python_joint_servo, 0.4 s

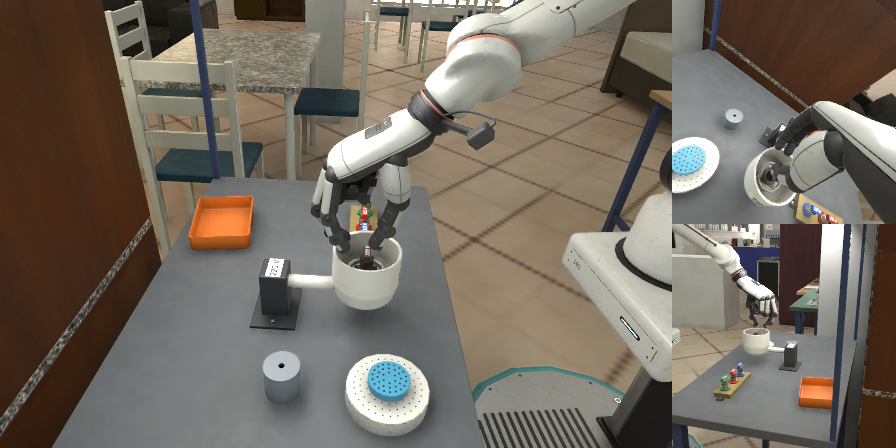R joints -3 1 121 -22 25 16, 610 27 171, 1 1 -100, 99 -13 1, 26, tips 21 43 176, 34 90 178, 9 90 177, -14 57 94, -30 55 85. Torso joints 493. Base. Camera 700 584 563, -8 -83 -55, -100 8 3
arm.servo_j([-0.049, 0.016, 2.115, -0.381, 0.434, 0.287])
arm.gripper.move(0.026)
arm.move_thumb(0.021, 0.043, 0.176)
arm.move_index(0.034, 0.090, 0.178)
arm.move_middle(0.009, 0.090, 0.177)
arm.move_ring(-0.014, 0.057, 0.094)
arm.move_little(-0.030, 0.055, 0.085)
torso.move(0.493)
base.move(0.000, 0.000, 0.000)

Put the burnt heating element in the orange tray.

arm.servo_j([-0.011, -0.011, 2.161, -0.336, 0.417, 0.223])
arm.gripper.move(0.002)
arm.move_thumb(0.023, 0.065, 0.171)
arm.move_index(0.032, 0.078, 0.175)
arm.move_middle(0.009, 0.079, 0.174)
arm.move_ring(-0.014, 0.058, 0.089)
arm.move_little(-0.030, 0.056, 0.081)
